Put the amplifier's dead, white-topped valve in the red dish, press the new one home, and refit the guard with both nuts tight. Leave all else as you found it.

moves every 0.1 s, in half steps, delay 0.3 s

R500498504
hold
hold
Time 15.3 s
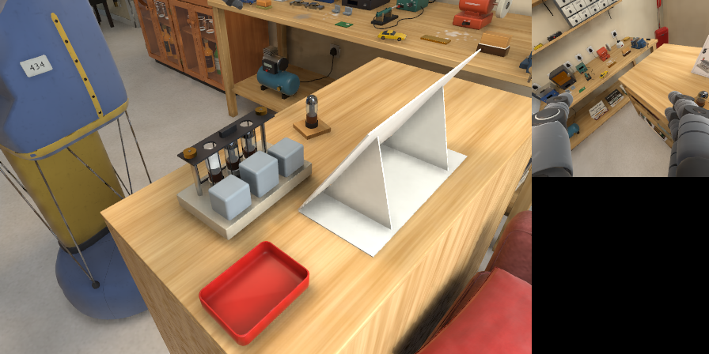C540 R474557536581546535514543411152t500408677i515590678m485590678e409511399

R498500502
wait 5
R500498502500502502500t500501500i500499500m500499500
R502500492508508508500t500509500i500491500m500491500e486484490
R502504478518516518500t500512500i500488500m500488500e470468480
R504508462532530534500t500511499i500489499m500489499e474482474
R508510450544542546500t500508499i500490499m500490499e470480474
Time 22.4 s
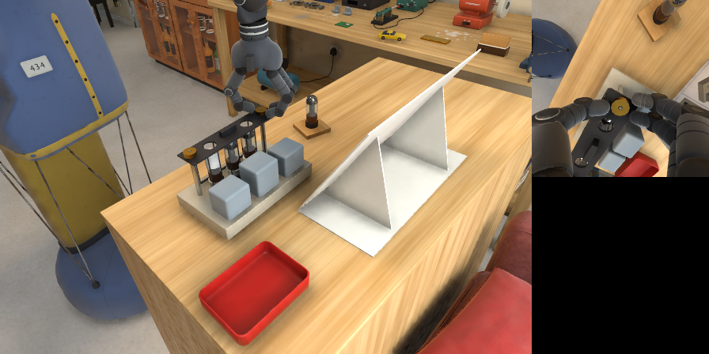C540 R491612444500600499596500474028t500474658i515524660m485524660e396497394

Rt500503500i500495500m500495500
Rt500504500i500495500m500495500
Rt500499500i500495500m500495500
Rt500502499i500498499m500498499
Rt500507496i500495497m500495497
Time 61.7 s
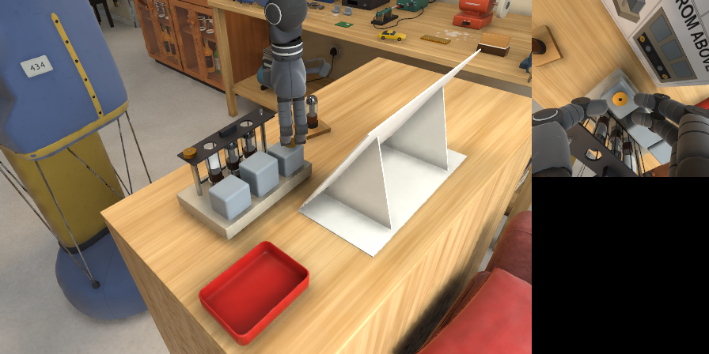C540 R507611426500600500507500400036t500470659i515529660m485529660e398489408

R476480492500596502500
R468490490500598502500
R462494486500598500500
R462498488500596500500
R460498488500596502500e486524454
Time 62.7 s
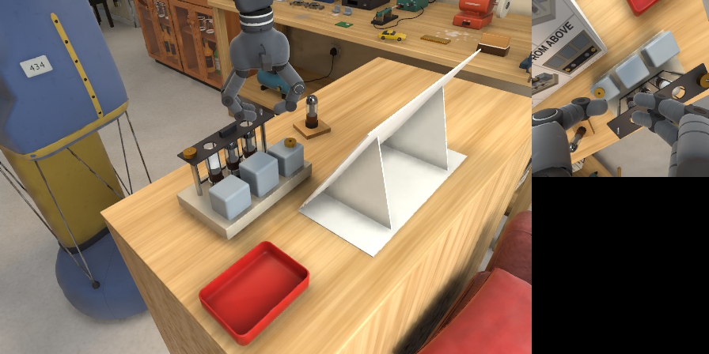C540 R492600420501600500400501504036t500470659i515529660m485529660e387497382

R462498488500592502500
R464496490498586500500
R464498488500584500500e476498478
R466498488500586502500e472490484
R462496488500592502500e474504476
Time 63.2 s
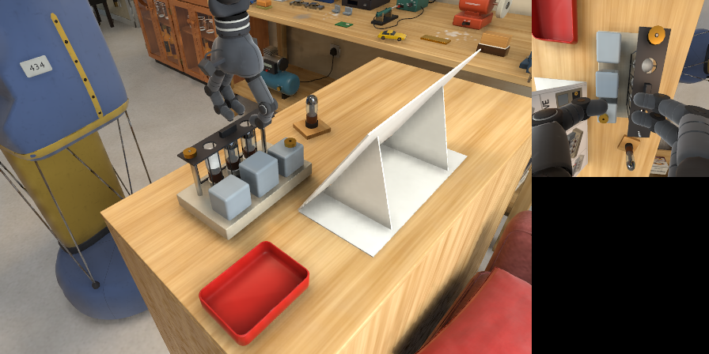C540 R482600416501600500439500579036t500470659i515529660m485529660e381503371

R462500488500590500500e470494480
R464498486500586500500e470492480
R464496488500586500500e474504476
R466498488500586500500e472494484
R466498488500584500500e470490486
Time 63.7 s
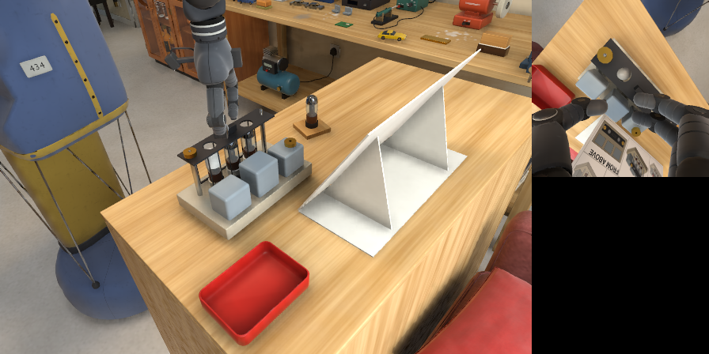C540 R472601412501600500517500598036t500470659i515529660m485529660e372500366

R464496488500584500500e474506476
R464498488502586500500e472504478
R468502488502586500500e472492488
R470504490500586502500e478502486
R476508494500586500500e488522478
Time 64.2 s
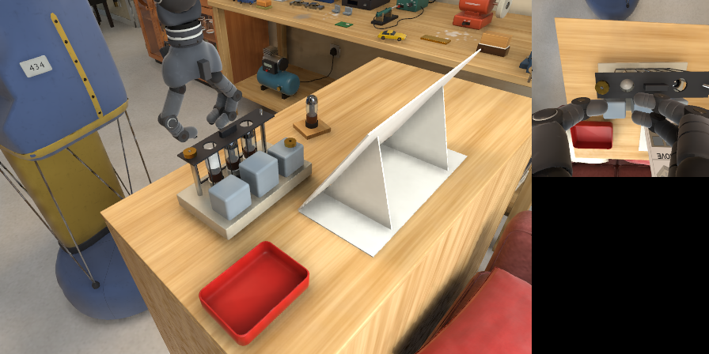C540 R462600408501600499583499556036t500470659i515529660m485529660e363499360

R482518496500590500500e494532474
R488522496500578500500e498520484
R494522500500554500500e500500500
R498514504500530500500e500492506
hold
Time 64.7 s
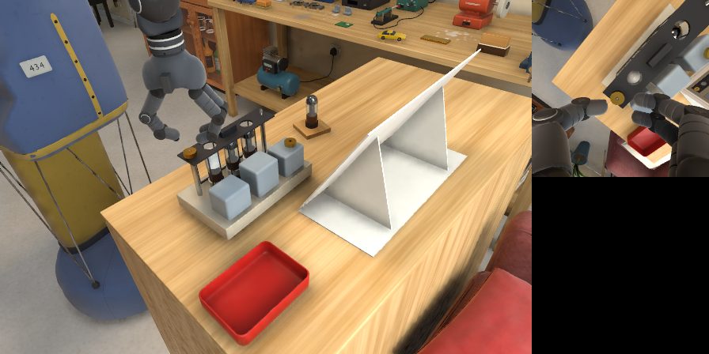C540 R456604405501600500597499477036t500470659i515529660m485529660e359502356

hold
hold
R500498502500500500500
hold
hold
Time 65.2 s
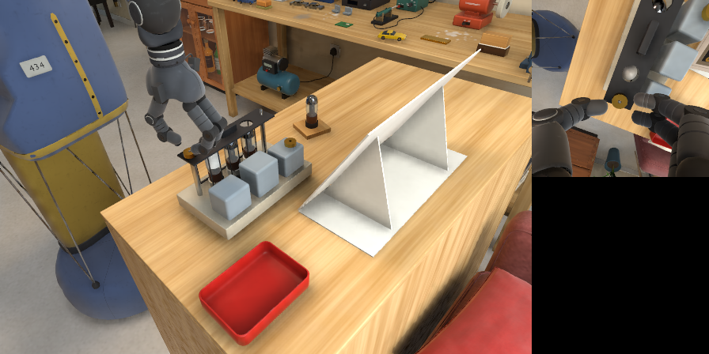C540 R455607405500600500591500459036t500470659i515529660m485529660e359500357

R498508504e500500500
R496518504e500496502
R496524502e502496504
R498520502e500496502
R500510502
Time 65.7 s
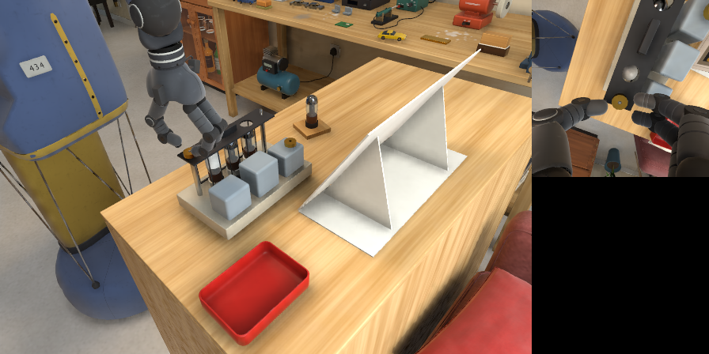C540 R455609405500600500591500459036t500470659i515529660m485529660e359500358

hold
hold
R498498502
Rt500505500i500496500m500496500
Ri500495500m500495500
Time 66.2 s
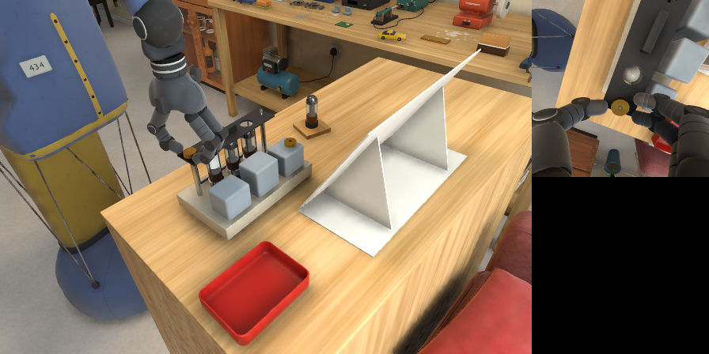C540 R455612405500600500591500459036t500470659i515529660m485529660e359499358

Rt500505500i500495500
Rt500503500i500495500m500495500
Rt500502500i500495500m500495500
Rt500502500i500495500m500495500
Rt500503500i500495500m500495500
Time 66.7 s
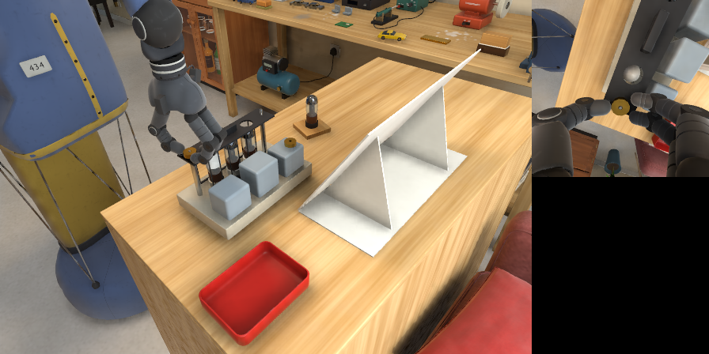C540 R455612405500600500591500459025t500475659i515523660m485523660e359499358

Rt500499500i500495500m500495500
R500498502i500495500m500495500
Ri500501500m500495500
Rt500504498i500498499m500499499
R498498502t500510496i500495497m500496497
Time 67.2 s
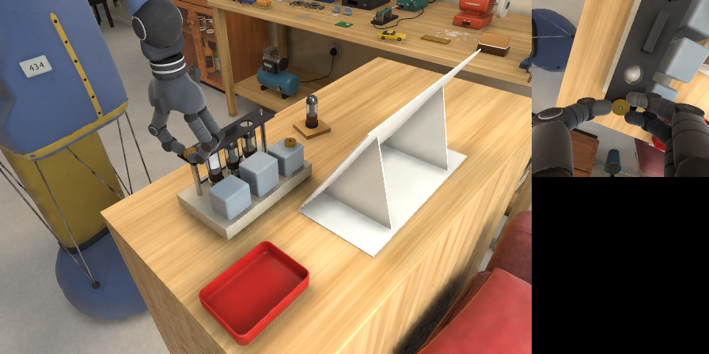C540 R455612405500600500591500459018t500476659i515517660m485516660e359499358

Rt500513494i500491495m500493495
Rt500509496i500493497m500494497
R500496502500498500500t500509496i500492497m500494497
R500496502500484500500t500510495i500491496m500493497
R500496502500466500500t500512494i500490495m500492496
R500496502500438500500e498486508
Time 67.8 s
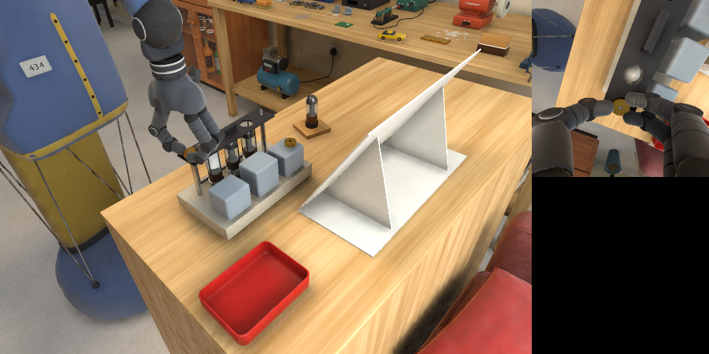C540 R455613405500600500591500459014t500478658i515516659m485515659e359499358

R500496502500414500500t500513494i500488495m500490496
R500496502500406500500e496480514
R500496502500404500500
R500496502500404500500e498478516
R500498502500406500500
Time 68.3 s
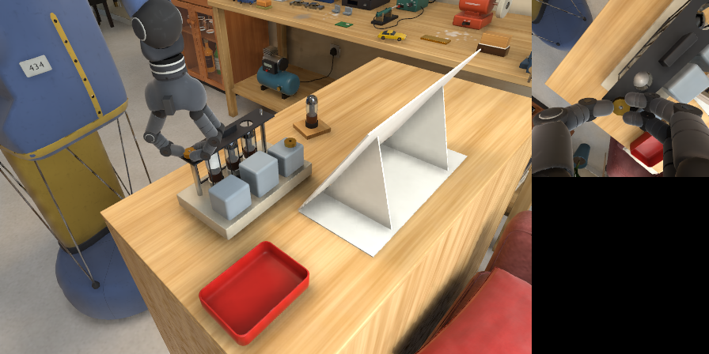C540 R455612405500600500599500510013t500479658i515515660m485514659e358495361

R500496502500404500500e498478518
R498496502500402500500
R498496502500404500500e500478520
R498498502500404500500
R498498502500406500500e500476522
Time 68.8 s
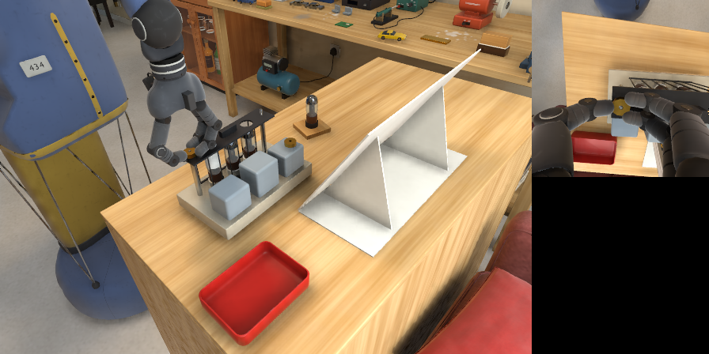C540 R455612405500600500553499585013t500479658i515516660m485514660e358488366

R498496502500404500500
R498496502500400500500
R498498502500398500500e500476524
R498496502500400498500
R498496502500400498500e500474528
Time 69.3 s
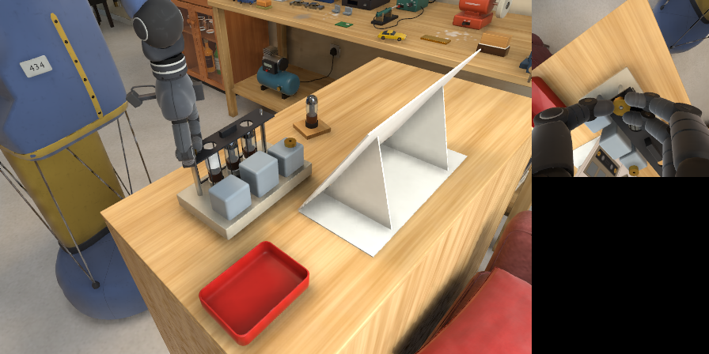C540 R455612405500600501465499594013t500479658i515515660m485515660e357482372

R496498500500400500500
R496496500500398500500e502474532
R498496500500400500500
R498498500500400498500
R498496500500400498500e502476532
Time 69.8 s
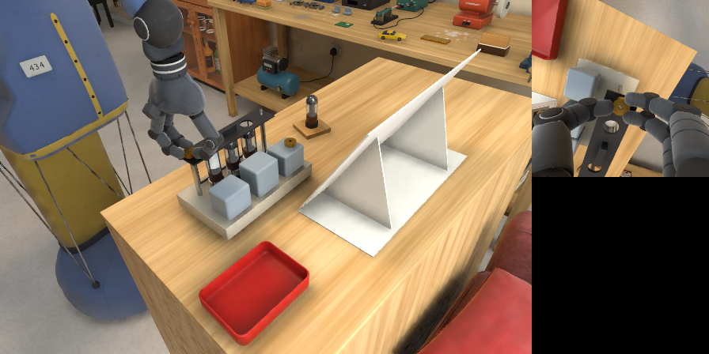C540 R455612405500600500403500526013t500479659i515515660m485514660e357474381

R498496500500400500500
R498498500500400500500
R498496498500398500500e502478536
R498496498500400500500
R498496500500404500500
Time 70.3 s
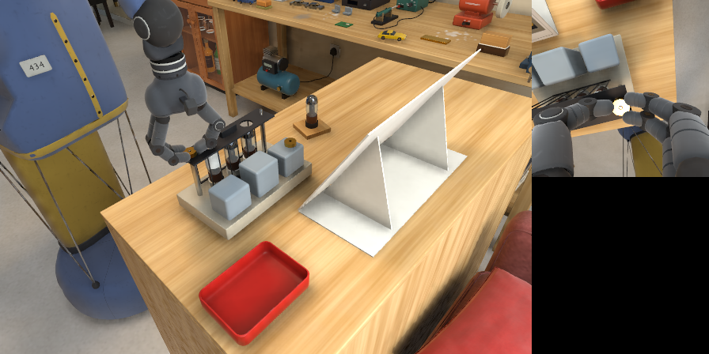C540 R455612405500600500422500437013t500479659i515515660m485514660e358467390

R500496500500404500500
R500496500500404500500e502498508
R498496500500406500500e500506492
R498496500502434500500
R500496500500474500500
